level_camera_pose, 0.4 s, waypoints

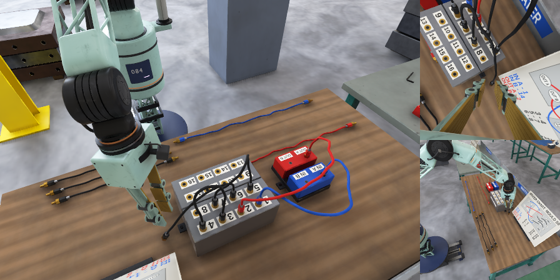R -142 585 293, 17 97 -15, -25 -10 -96, 30. Base. Camera 721, -2 73 68, 100 3 0
R464646323517597485475490404030 B500500500

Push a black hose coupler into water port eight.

R464654320518597485479489403030
